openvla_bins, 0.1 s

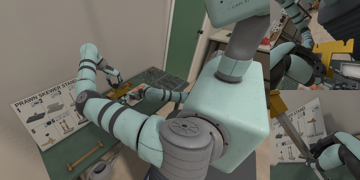R -104 81 815, -68 66 -31, -69 -45 57, 7, tips 13 30 105, 21 50 105, 5 50 105. L -108 -28 721, 2 78 63, -100 4 -1, 21, tips 12 -21 105, 20 -56 106, 5 -54 105. Base. Camera 727, -2 -78 -63

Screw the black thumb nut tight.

128 128 128 128 128 128 0 128 128 128 128 128 128 128 128 128 128 128 128 129 96 104 78 128 130 128 128 128 128 128 127 128 128 128 128
